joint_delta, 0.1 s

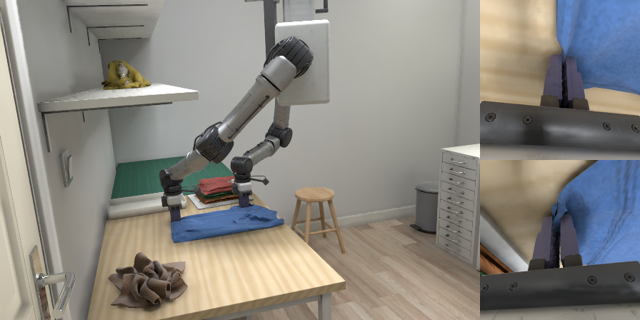R joints 3 27 -59 103 17 -82 41, 249 -114 16, 0 0 -100, -32 95 0, 6. L joints 44 4 -79 47 50 -65 66, 518 31 17, 0 0 -100, -31 95 0, 3. Torso joints 531. Base. Camera 120 1513 576, 8 -97 -22, -100 -7 -6

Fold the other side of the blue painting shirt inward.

R499496498495499501501501 L498502500501499501500498 B500500500
